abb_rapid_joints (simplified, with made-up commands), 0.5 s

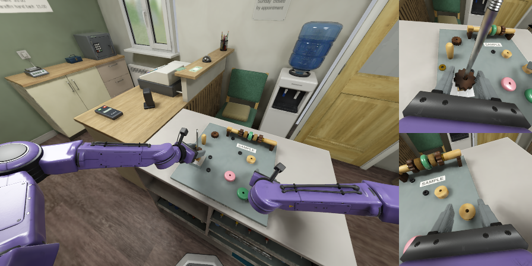R joints 103 58 54 140 -11 114 83, 455 -259 66, 69 -39 -61, -49 -87 0, 56. L joints 103 47 65 120 26 39 59, 546 39 113, 64 -51 -57, -62 -78 0, 51. Torso joints 745. Base. Camera 133 5 607, 73 5 -68, 6 -100 0
T_ROB_R: MoveAbsJ [103.1,58.1,53.5,139.9,-10.6,114.1,82.5], v10, fine, tool0;
T_ROB_R: g_MoveTo 56.1;
T_ROB_L: MoveAbsJ [102.7,46.7,64.8,120.4,25.6,39.3,59.1], v10, fine, tool0;
T_ROB_L: g_MoveTo 50.8;
Set_torso [745.2];
Set_base [0.0,0.0,0.0];

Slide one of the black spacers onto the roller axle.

T_ROB_R: MoveAbsJ [103.1,58.0,53.5,140.0,-10.6,114.3,82.5], v10, fine, tool0;
T_ROB_L: MoveAbsJ [104.1,50.5,63.9,124.8,25.3,40.5,58.5], v40, fine, tool0;
T_ROB_L: g_MoveTo 61.0;
